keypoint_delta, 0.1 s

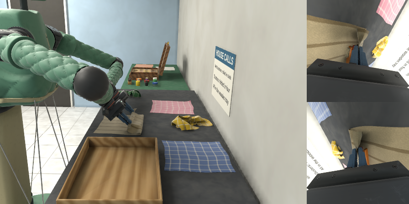R -121 533 1367, 71 70 0, -70 71 0, 7. L -120 533 1555, 71 70 -1, 70 -71 0, 3. Base. Camera 1431, 1 29 96, 100 -2 0

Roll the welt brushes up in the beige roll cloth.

R488512501506491498514487498 L488512500511487501507495501 B500500500
